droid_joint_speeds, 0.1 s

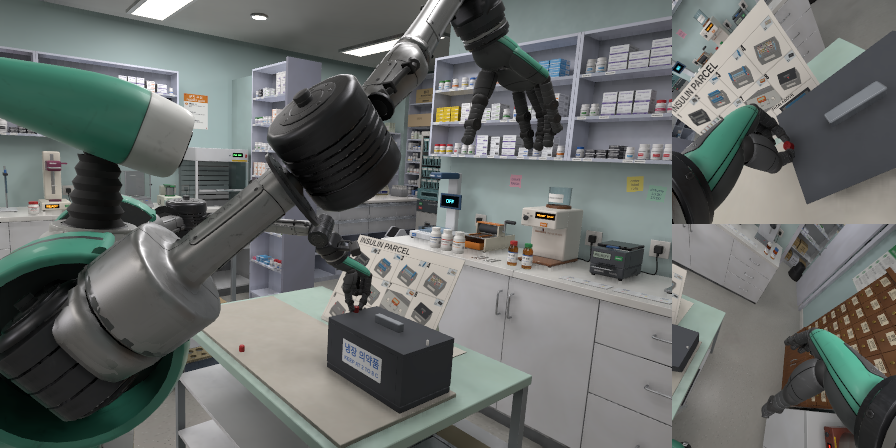R joints 135 16 -81 44 -95 99 -152, 569 -135 556, -1 0 -100, 100 0 -1, 96, tips 15 -12 123, 21 106 124, 4 106 125, -13 107 122, -28 104 102. L joints 102 66 -97 101 62 -66 57, 570 325 155, 0 0 -100, -96 -26 0, 3, tips 15 -34 124, 16 -60 125, 7 -43 72, -10 -40 64, -21 -39 58. Torso joints 284. Base. Camera 96 -665 523, 38 91 -15, 93 -38 4

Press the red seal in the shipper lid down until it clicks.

[0.00, -0.01, 0.00, -0.01, 0.00, 0.00, -0.01, 0.00, 0.000, 0.000, 0.000, 0.000, 0.000, 0.000, 0.000, 0.000, 0.000, 0.000, 0.000, 0.000, 0.000, 0.000, 0.000, 0.02, -0.01, 0.02, -0.01, 0.02, -0.03, -0.02, 1.00, 0.000, 0.000, 0.000, 0.000, 0.000, 0.000, 0.000, -0.001, -0.017, 0.000, 0.000, -0.013, 0.000, 0.000, 0.000, 0.000, 0.000, 0.000, 0.00]
